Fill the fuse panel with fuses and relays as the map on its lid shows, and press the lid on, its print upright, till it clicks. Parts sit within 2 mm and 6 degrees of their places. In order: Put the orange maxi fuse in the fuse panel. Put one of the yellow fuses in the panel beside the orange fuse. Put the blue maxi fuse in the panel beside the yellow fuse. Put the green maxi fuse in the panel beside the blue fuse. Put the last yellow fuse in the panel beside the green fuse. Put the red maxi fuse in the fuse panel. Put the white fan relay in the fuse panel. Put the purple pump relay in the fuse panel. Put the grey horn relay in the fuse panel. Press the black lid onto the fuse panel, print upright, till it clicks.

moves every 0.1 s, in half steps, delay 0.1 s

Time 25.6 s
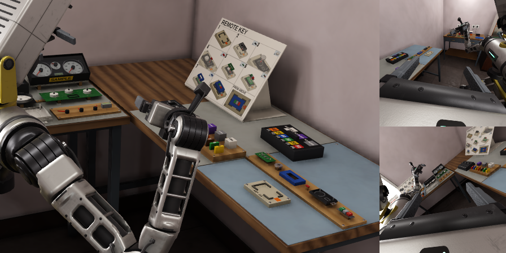C522 R491626583473515595591537520110e487685515 L413624686577513438436523426110e332671694

hold
B498500497
B493500488
B486500475
B479501463
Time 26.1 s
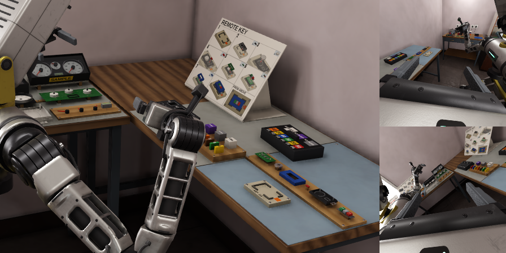C522 R489626577476515596592537517110e482685510 L415624683575513435434522429110e334671694

L500500498 B473501453
R498500498 B468502444
L502500498 B464502436
B460502430
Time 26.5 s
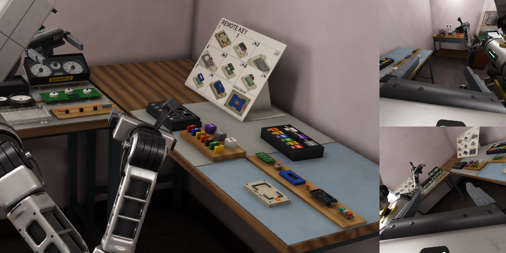C522 R476626552493515599593537501110e458685487 L421624669563513423423522441110e343671693

R500500498 B458503427
B457503425
B457503424
B459503426
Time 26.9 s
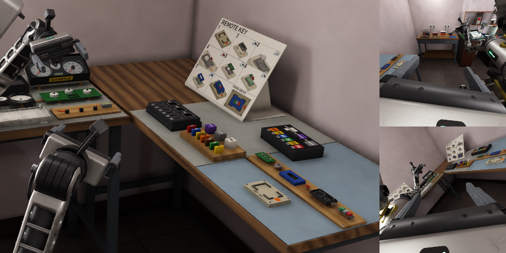C522 R451626522516515598591537480110e418685464 L424624649543514411411522460110e354671690

B461503431
B464502437
B468502444
B474501454
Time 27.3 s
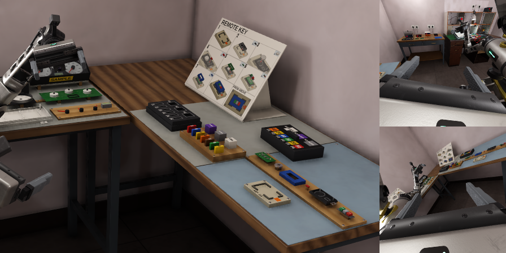C522 R425626502535515593585537462110e382685451 L424624631525514404405523478110e363671686

R502500502 L500500502 B480501464
R502500502 B487500476
L500500502 B493500488
R504500502 B502500496
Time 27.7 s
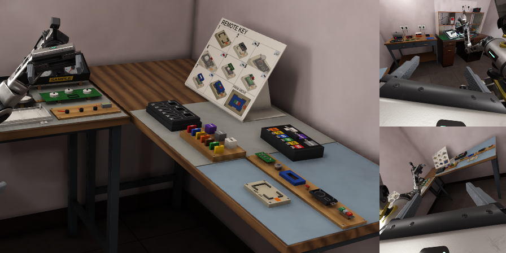C522 R413626496542515590582537456110e366685448 L422624625517514402404523486110e366671684

B512500498
B523500497
B534500494
B544500492
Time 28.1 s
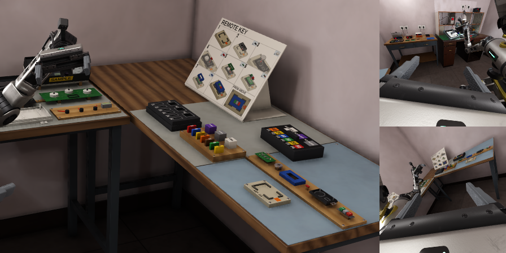C522 R422625495543515589581536455110e374685447 L432624624517513402404523487110e377671683

L502502500 B552499490
B558499489
B562499488
B565500488
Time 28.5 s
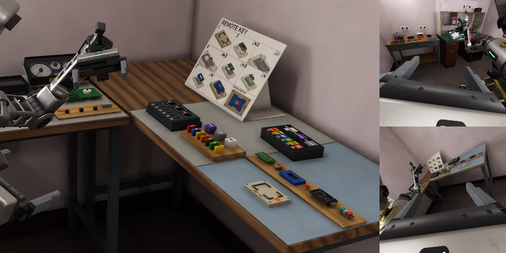C522 R445626490546515588580537452110e395685444 L459624619513513402403523490110e405671680

B565500488
B563499489
B559499489
R498500500 B553499490
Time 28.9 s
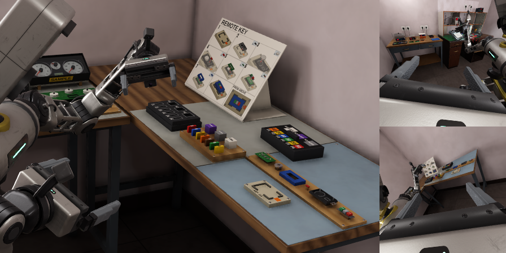C522 R470626485549515586578537449110e419685441 L489624613510514401403522494110e438671676

B545500492
B536500493
B526500495
B515500497
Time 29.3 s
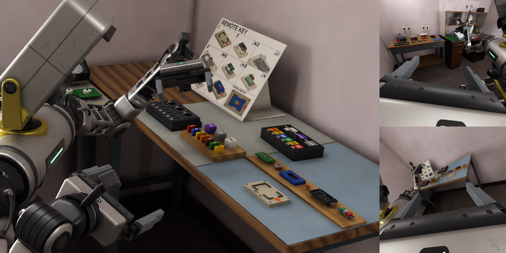C522 R485626481550515585577537448110e433685438 L507624609507514401403522496110e457671673

hold
hold
L500502508500494502460 B500500500
L506508516500488504460
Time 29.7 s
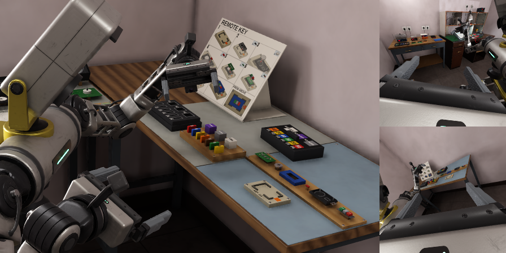C522 R486626481551515585577537448110e434685438 L508624609509514401403522494110e458672673

L507512526500484504460
L507514532500478506500
L509516538502474508500
L513518544502470508460
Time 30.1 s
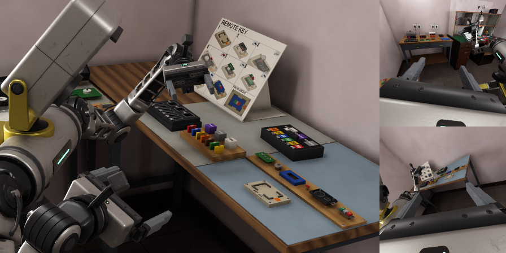C522 R486626481551515585577537448110e434685438 L510627616524514404404517479070e453677672

L513520548500468508460
L513522550500466510463
L513522552502466510500
L511522554502466510500
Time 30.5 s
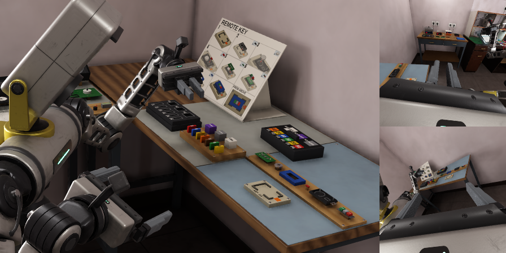C522 R486626481551515585577537448110e434685438 L513632627546517413411511455018e447682671

L511522554500464510500
L511522554500464510500
L511522554500466510500
L511522554502466510500
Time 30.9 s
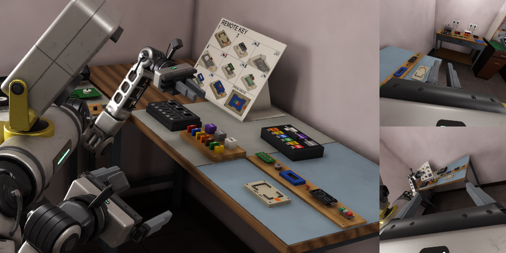C522 R486626481551515585577537448110e434685438 L515637640566521428426505433018e442686669

L511522554502466510500
L511522556500466510500
L511524556500466510500
L509524556502466510500
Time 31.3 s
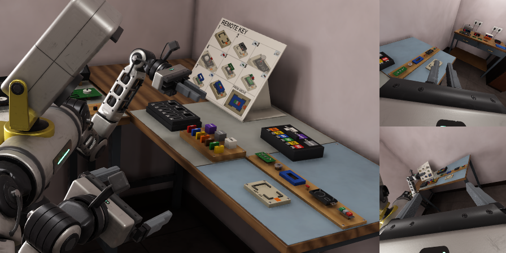C522 R486626481551515585577537448110e434685438 L517642652581527448446500416018e437689668

L507524556502464508500
L507524556500464508500
L507526554500466510500
L507528554502466510500
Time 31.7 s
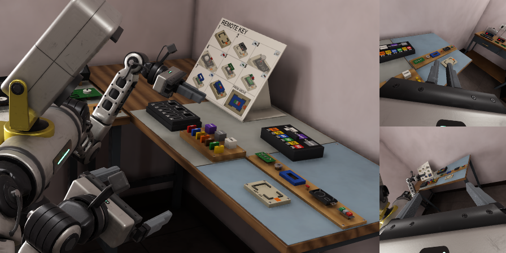C522 R486626481551515585577537447110e434685438 L518647664590533471470497405018e433690667

L507528554502464510500
L505530554500464510500
L503534552500466510500
L503536550500466510500
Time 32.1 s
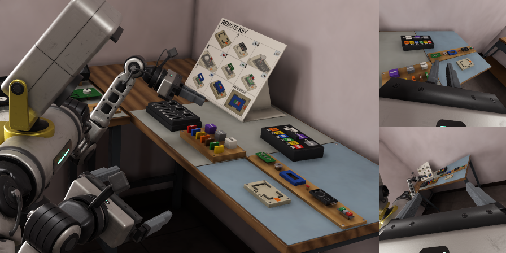C522 R486626481551515585577537447110e434685438 L519654676591540495496496400018e430691666

L505536548500466510500
L503538548500464510500
L501540546502464510500
L499540542502466510500
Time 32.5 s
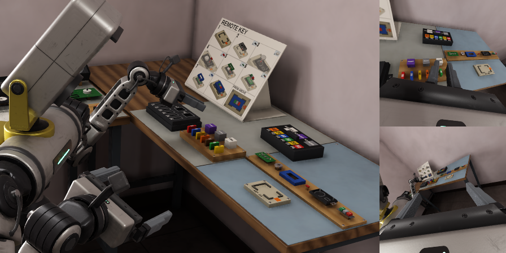C522 R486626481551515585577537447110e434685438 L520662687586547519523497403018e427692665

L499538536500470508500
L499534532500472508500
L499528526502476506500
L500522518502482504500e494498502
